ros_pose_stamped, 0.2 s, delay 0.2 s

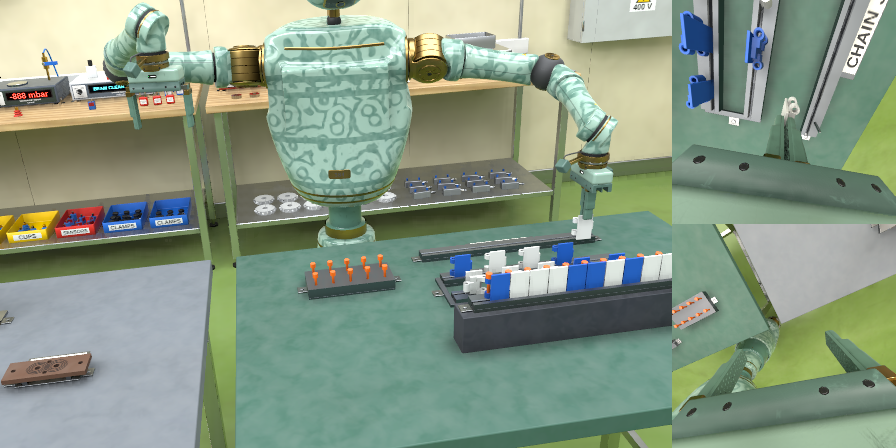R 382 -369 1240, 0 0 -100, 0 -100 0, 110. L 318 599 960, 2 -1 -100, -98 -18 -1, 3. Camera 1748 113 1590, -91 -7 -41, -6 100 -6
right_pose: {position: {x: 0.3816, y: -0.3689, z: 1.2397}, orientation: {x: -1.000, y: 0.000, z: 0.001, w: 0.001}}
right_gripper: {position: 0.1100}
left_pose: {position: {x: 0.3175, y: 0.5985, z: 0.9595}, orientation: {x: 0.769, y: -0.639, z: 0.010, w: 0.000}}
left_gripper: {position: 0.0027}

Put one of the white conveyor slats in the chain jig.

right_pose: {position: {x: 0.3824, y: -0.3700, z: 1.2395}, orientation: {x: -1.000, y: 0.002, z: 0.001, w: 0.000}}
left_pose: {position: {x: 0.2557, y: 0.5923, z: 0.9563}, orientation: {x: 0.770, y: -0.638, z: 0.005, w: 0.002}}
left_gripper: {position: 0.0003}
